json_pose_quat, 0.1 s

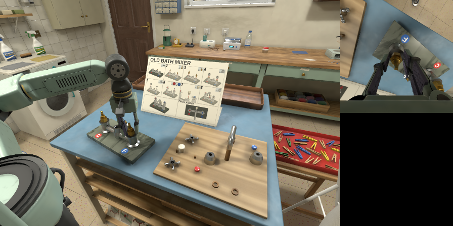R 609 97 102, 0 0 -100, -43 90 0, 36. Base. Camera 216 -256 508, 76 35 -56, 40 -92 -4
{"arm": {"position": [0.609, 0.097, 0.102], "rotation": [0.000, -0.223, 0.975, 0.002], "gripper": 0.036}, "base": [0.000, 0.000, 0.000]}

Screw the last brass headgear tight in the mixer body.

{"arm": {"position": [0.609, 0.097, 0.103], "rotation": [0.000, -0.440, 0.898, 0.002]}}
